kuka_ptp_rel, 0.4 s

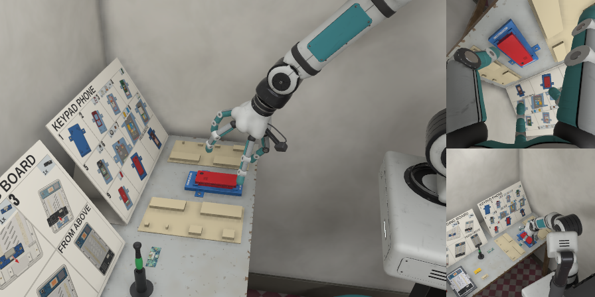R joints 8 5 135 -1 12 -18, 533 -64 903, 46 -7 -88, 87 20 44, 114, tips 0 -65 147, 111 -36 131, 38 53 147, -38 53 147, -111 -36 131. Torso joints 598. Camera 332 740 1439, 22 -81 -55, -95 -29 5

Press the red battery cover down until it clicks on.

END
